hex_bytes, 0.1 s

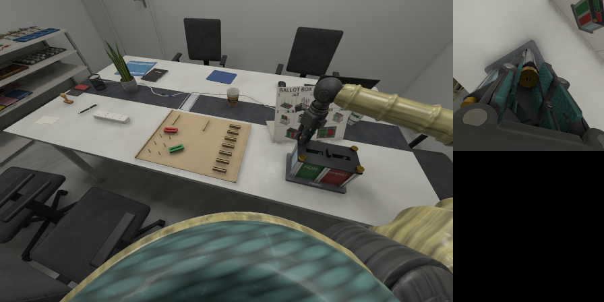R 348 538 516, 0 100 1, 88 0 47, 25. Base. Head -15 51. Camera 713, 0 78 63, 100 0 0

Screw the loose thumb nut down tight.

80080080080080283FFFF800800800800800
